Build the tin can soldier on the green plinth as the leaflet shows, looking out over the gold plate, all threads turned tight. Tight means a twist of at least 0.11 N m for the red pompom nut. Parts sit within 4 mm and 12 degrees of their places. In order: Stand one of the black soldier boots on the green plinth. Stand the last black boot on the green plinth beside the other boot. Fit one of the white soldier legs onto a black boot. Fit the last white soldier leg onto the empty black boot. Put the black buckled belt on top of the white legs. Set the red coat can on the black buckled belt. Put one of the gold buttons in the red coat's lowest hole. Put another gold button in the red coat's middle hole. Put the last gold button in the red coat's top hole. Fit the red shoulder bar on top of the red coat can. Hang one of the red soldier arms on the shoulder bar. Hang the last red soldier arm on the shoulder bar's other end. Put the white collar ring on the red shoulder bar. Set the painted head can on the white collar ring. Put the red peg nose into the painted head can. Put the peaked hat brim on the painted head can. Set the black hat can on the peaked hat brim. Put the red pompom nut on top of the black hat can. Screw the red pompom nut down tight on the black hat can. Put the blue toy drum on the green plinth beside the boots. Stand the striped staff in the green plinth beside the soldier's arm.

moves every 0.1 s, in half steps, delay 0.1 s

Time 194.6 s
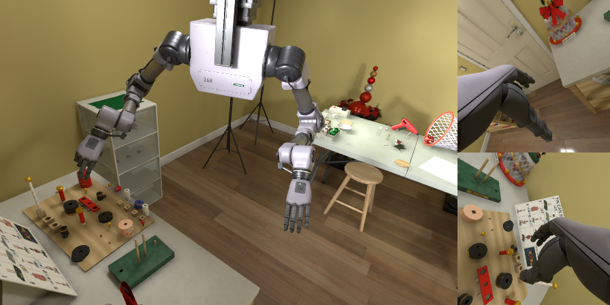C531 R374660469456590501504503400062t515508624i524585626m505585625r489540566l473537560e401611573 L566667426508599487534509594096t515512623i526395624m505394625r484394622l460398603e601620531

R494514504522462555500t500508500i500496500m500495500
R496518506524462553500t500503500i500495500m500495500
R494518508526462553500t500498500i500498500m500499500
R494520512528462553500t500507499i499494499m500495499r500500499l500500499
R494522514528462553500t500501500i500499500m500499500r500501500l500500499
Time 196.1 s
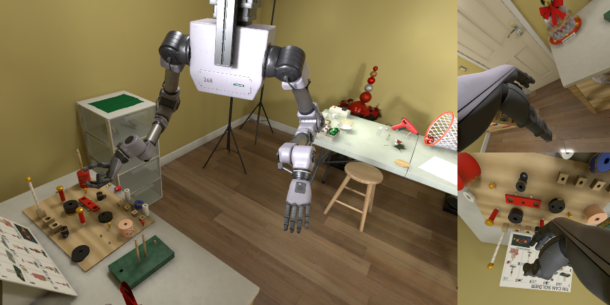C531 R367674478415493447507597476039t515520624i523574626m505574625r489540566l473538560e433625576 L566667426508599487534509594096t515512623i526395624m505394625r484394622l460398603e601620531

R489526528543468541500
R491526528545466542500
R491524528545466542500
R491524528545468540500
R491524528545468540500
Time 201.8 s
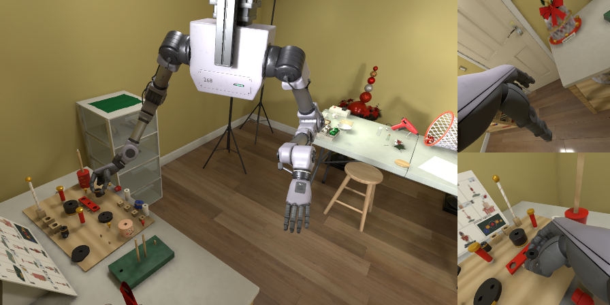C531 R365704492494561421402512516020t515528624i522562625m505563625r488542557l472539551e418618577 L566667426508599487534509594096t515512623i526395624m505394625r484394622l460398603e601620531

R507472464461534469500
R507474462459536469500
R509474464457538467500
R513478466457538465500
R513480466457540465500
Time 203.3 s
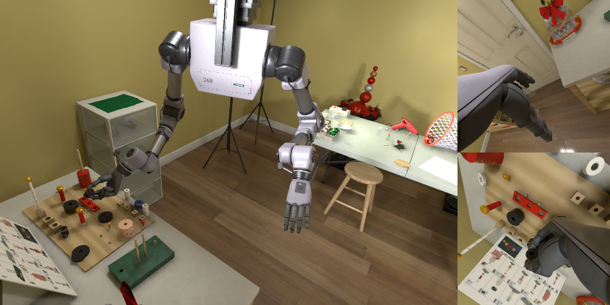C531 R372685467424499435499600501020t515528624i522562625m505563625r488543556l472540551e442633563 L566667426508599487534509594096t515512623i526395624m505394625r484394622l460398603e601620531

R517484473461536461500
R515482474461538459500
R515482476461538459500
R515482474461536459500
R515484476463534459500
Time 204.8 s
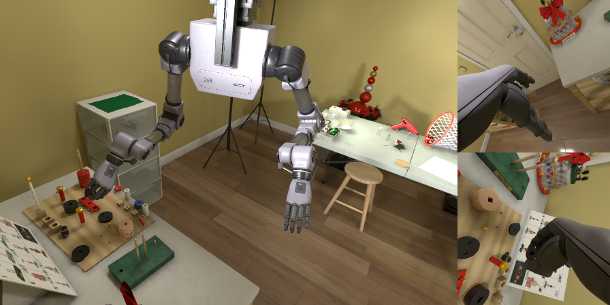C531 R384675453436576494522511403020t515528624i522562625m505563625r488543556l472540551e440636552 L566667426508599487534509594096t515512623i526395624m505394625r484394622l460398603e601620531

R508490492472534451500
R508492492472534449500
R510494494474532447500
R510494496476532445500
R510496498476532445500
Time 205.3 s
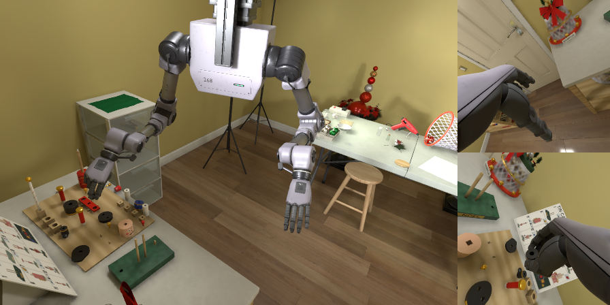C531 R388673451476596486488483402020t515528624i522562625m505563625r488543556l472540551e429633557 L566667426508599487534509594096t515512623i526395624m505394625r484394622l460398603e601620531

R510500498478532445500
R512502502478532443500
R512504504480530443500
R514508508482530441500
R514510510482528441500
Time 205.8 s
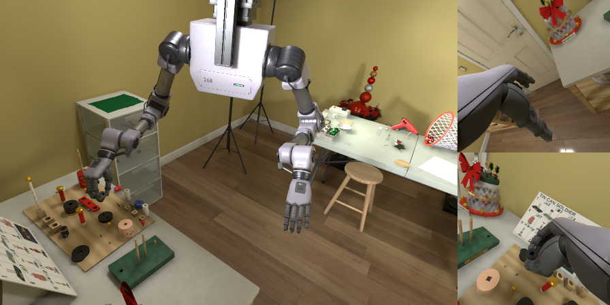C531 R393674451521592468451482415020t515528624i522562625m505563625r488543556l472540551e421627564 L566667426508599487534509594096t515512623i526395624m505394625r484394622l460398603e601620531

R514512512484526445500
R513516516486524447500
R513516516489518458500
R509514516493512470500
R506508510497506484500
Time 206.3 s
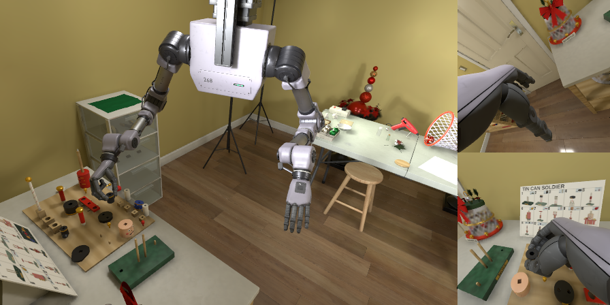C531 R398677454549572451431499428020t515528624i522562625m505563625r488543556l472540551e418623570 L566667426508599487534509594096t515512623i526395624m505394625r484394622l460398603e601620531

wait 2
R500500500500500500500
hold
R500504500 L500504500
R500518500m500490495e500518500 L500516500e500516500
R500534500e500536500 L500534500e502534500
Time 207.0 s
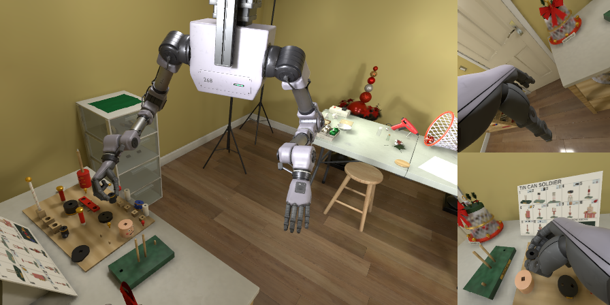C531 R398678455550570450430500429020t515528624i522562625m505563625r488543556l472540551e418624571 L566667426508599487534509594096t515512623i526395624m505394625r484394622l460398603e600621531

R500546500e502546498 L500546500e498546500
R500552500e504546496 L500552500e494546502
R500548500e504544496 L500548500e494544502
R500542500e502542498 L500542500e498542500
R500536500e498538500 L500536500e502538500
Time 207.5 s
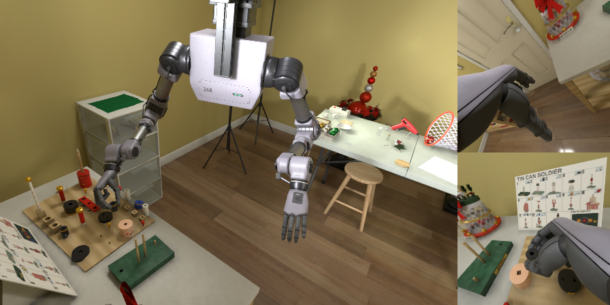C531 R398690455551570450430500429020t515527624i522562625m505563624r488543556l472540551e419634570 L566679426508599487534509594096t515512623i526395624m505394625r484394622l460398603e599631531

R500528500e496536504 L500530500e508536498
R500512500e494522504 Le510522498
hold
hold
L500502500
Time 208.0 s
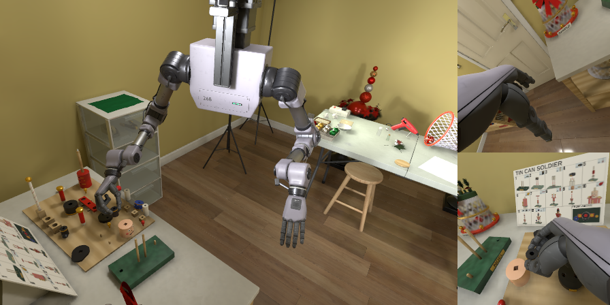C531 R398696454550570450430500429020t515527624i522562625m505563624r488543556l472540551e418641571 L566685426508599487534509594096t515512623i526395624m505394625r484394622l460398603e601638531

hold
R502500498
R510496486500492500500
R521490471500484500500
R534474447500472500500
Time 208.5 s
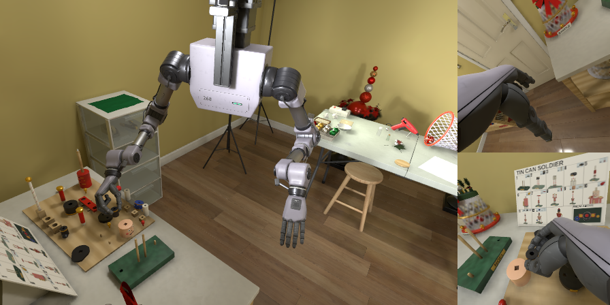C531 R400695453552570452433500426020t515527624i522562625m505563624r488543556l472540551e417642568 L566685427508599487534509594096t515512623i526395624m505394625r484394622l460398603e601638531

R550458430502462500500
R559446418500456500500
R565442412500452500500
R567442410500452500500
R567446408500452500500
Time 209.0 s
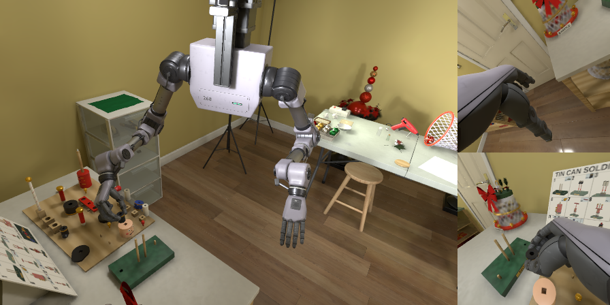C531 R415683433566571475465500406020t515527624i522562625m505563624r488543556l472540551e418651543 L566685427509599487534509594096t515512623i526395624m505394625r484394622l460398603e600638531

R565456412502454500500
R561468416502456500500
R548490436500464500500
R536508455500474500500
R519518477500486500500
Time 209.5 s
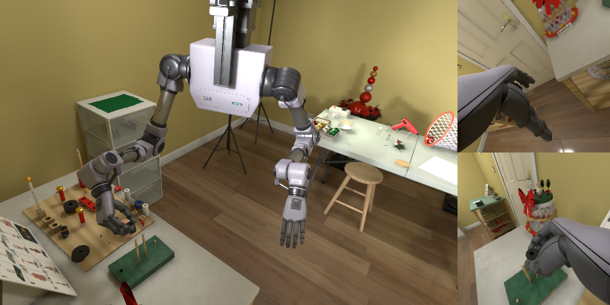C531 R431675413571571502503500400020t515527624i522562625m505563624r488543556l472540551e427651509 L566685426509599487534509594096t515512623i526395624m505394625r484394622l460398603e600638531

R506518492
R498512502
R498506502
hold
hold
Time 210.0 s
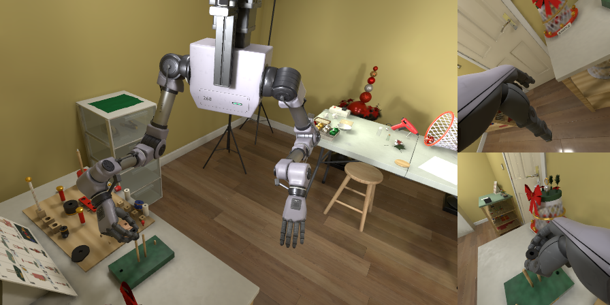C531 R433678411571571505507500400020t515527624i522562625m505563624r488543556l472540551e427651508 L566685426508599487534509594096t515512623i526395624m505394625r484394622l460398603e601638531

hold
R502500500
R504504498500500504500
R504506498
R502508500m500491496
R500510500
R500510500
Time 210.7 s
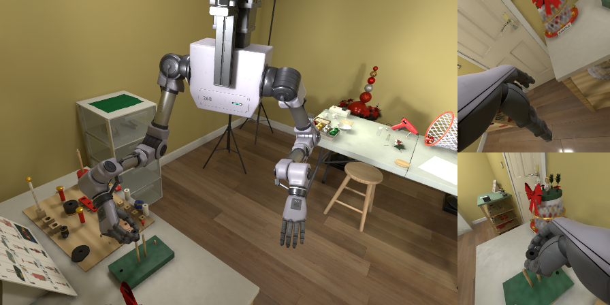C531 R433679411569572505507500400020t515527624i522562625m505563624r488543556l472540551e429651508 L566685426508599487534509594096t515512623i526395624m505394625r484394622l460398603e601638531

R500508500
R500508500
R500506500
hold
hold
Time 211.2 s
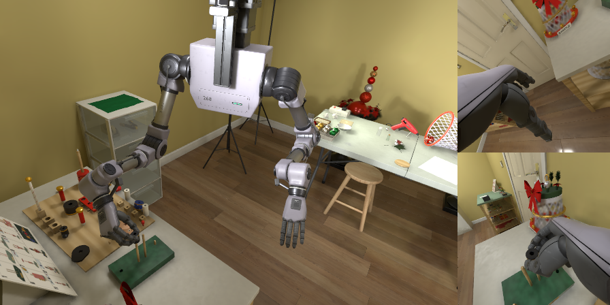C531 R433682411569572505507500400020t515528624i522562625m505563624r488543556l472540551e429651508 L566685426508599487534509594096t515512623i526395624m505394625r484394622l460398603e601638531

R500524500
R500548500
R502566500
R500576500
R500578500500500502500
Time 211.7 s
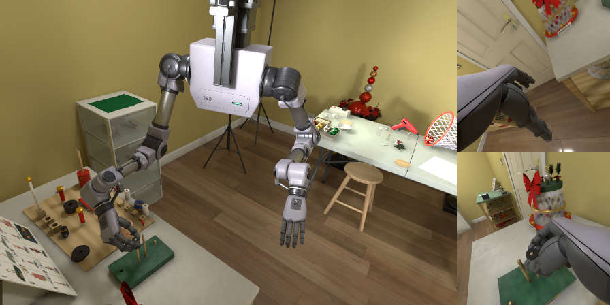C531 R433693411570572505507500400020t515527624i522561625m505563624r488543556l472540551e430651506 L566685426508599487534509594096t515512623i526395624m505394625r484394622l460398603e601638531

R500574500
R500558500
R500540500
R500518500
hold
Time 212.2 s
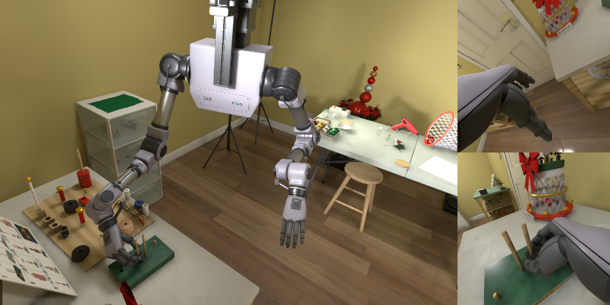C531 R433708411569572505507500400020t515527624i522561625m505563624r488543556l472540551e430650502 L566685426508599487534509594096t515512623i526395624m505394625r484394622l460398603e601638531

hold
Rt501510498i500496499m500496499
Rt500499500i500499500m500499500
Ri500501500m500501500
hold
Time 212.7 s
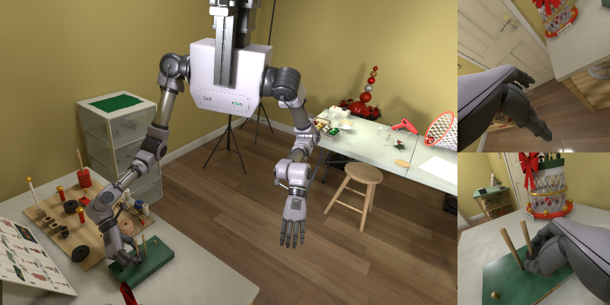C531 R433708411569572505507500400023t515525624i522562625m505564625r488543556l472540551e430650502 L566685426508599487534509594096t515512623i526395624m505394625r484394622l460398603e601638531

Rt500500499i500501500m500501500
Ri500501500m500501500
Rt500496500i501505500m500505500
Rt500493501i501509500m500508500r500498505l500499504
Rt500495501i501508500r500499505l501497505
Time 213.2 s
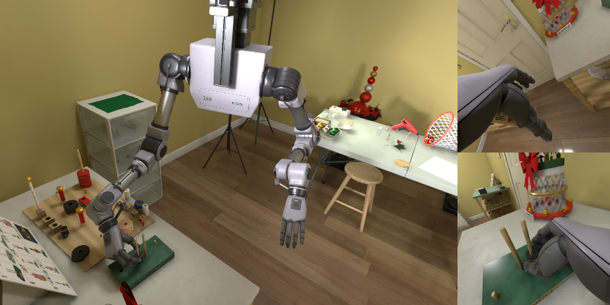C531 R433708411569572505507500400032t515521624i522568625m505569625r488542557l472540552e430650502 L566685426508599487534509594096t515512623i526395624m505394625r484394622l460398603e601638531

Rt500499500r500499505l501498506
Ri500502500r500499505l500499505
Rt500501500r500499505
R490496500
R474488497
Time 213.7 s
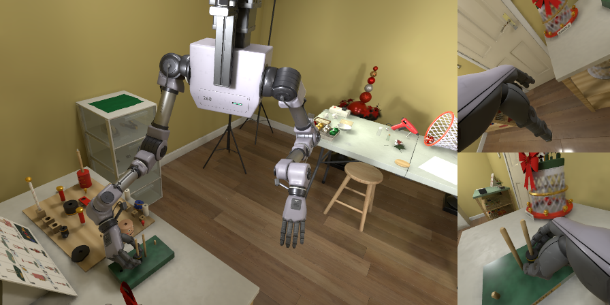C531 R433708411569572505507500400038t515520624i523573625m505573625r489540565l473538559e430650502 L566685426508599487534509594096t515512623i526395624m505394625r484394622l460398603e601638531

R454482498i500501500m500501500
R438480502500502502500t500499500
R430486508500506504500
R425496515502508504500
R419502523502510506500
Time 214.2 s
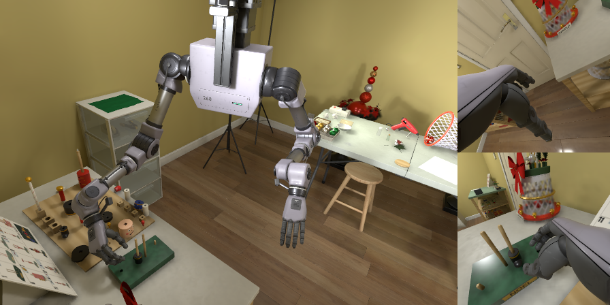C531 R416705413567574503503501400039t515520624i523574625m505574625r489540566l473538559e419647503 L566685426508599487534509594096t515512623i526395624m505394625r484394622l460398603e601638531

R405500531502514510500
R395498540502518512500
R388498546502518512500
R390496548502518512500
R392496550502520512500
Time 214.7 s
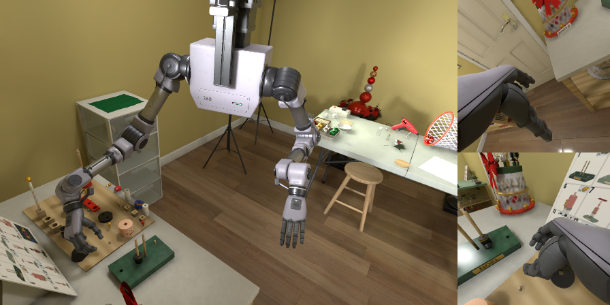C531 R387704423559581494488502401039t515519624i523574625m505574625r489540566l473538559e405643513 L566685426508599487534509594096t515512623i526395624m505394625r484394622l460398603e601638531

R394494552504520512500
R394494554504520514500
R394492554502520514500
R394494556502520514500
R400494555502520514500
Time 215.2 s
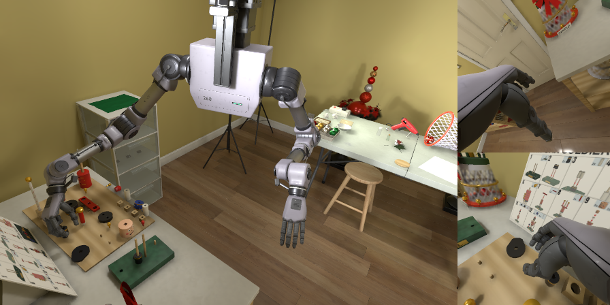C531 R361703436548587487471502404039t515519624i523574625m505574625r489540566l473538559e396638523 L566685427508599487534509594096t515512623i526395624m505394625r484394622l460398603e601638531

R416496547502518512500
R443504536502514510500
R475514515
R498518502502502502500
R504510498
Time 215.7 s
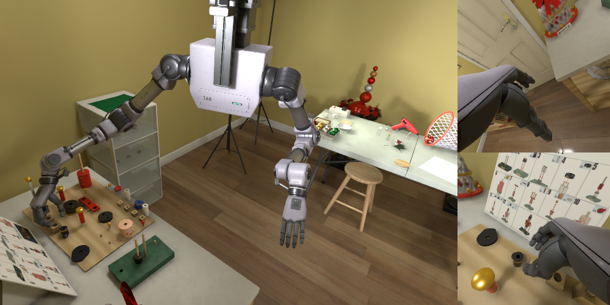C531 R345705445539590483459500409039t515519624i523574625m505574625r489540566l473538559e390633528 L566685426508599487534509594096t515512623i526395624m505394625r484394622l460398603e601638531

hold
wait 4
Ri500501500m500499500
Rt500493501i501509502m500491496
Rt500481502i502520502m500478480
Rt500473499i503526499m500473461
